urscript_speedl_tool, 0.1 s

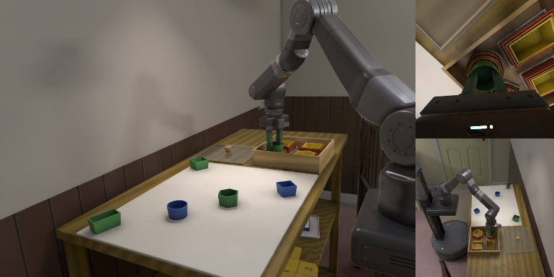R 246 350 1245, 0 100 0, 88 0 47, 35. Base. Camera 1243, -1 24 97, 100 6 0

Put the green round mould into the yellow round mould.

speedl(in_tool([0.000, -0.003, 0.077, 0.00, 0.00, 0.00]), a=5)
rq_move(172)
set_base([0.000, 0.000, 0.00])
